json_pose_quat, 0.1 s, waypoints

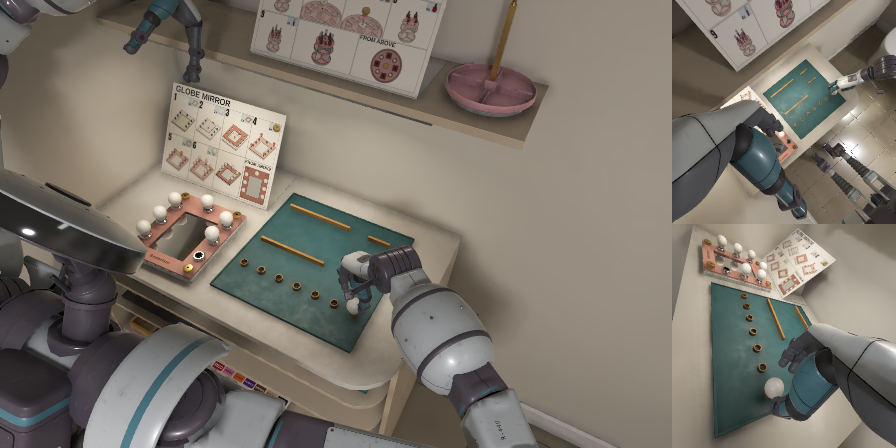R 567 -288 92, 1 0 -100, 68 73 1, 55, tips 21 20 153, 33 95 155, 9 95 154. L 574 154 588, -68 0 -74, -71 27 65, 119, tips 21 14 152, 30 -130 154, 6 -130 154. Base. Camera -89 -512 1017, 65 28 -70, 42 -91 3
{"right": {"position": [0.567, -0.288, 0.092], "rotation": [0.003, 0.368, 0.930, 0.002], "gripper": 0.055, "thumb": [0.021, 0.020, 0.153], "index": [0.033, 0.095, 0.155], "middle": [0.009, 0.095, 0.154]}, "left": {"position": [0.574, 0.154, 0.588], "rotation": [0.290, 0.563, -0.743, -0.217], "gripper": 0.119, "thumb": [0.021, 0.014, 0.152], "index": [0.030, -0.130, 0.154], "middle": [0.006, -0.130, 0.154]}, "base": [0.000, 0.000, 0.000]}

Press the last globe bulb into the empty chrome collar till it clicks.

{"right": {"position": [0.568, -0.290, 0.090], "rotation": [0.003, 0.369, 0.929, 0.000], "index": [0.034, 0.095, 0.155]}, "left": {"rotation": [0.292, 0.568, -0.739, -0.214]}}
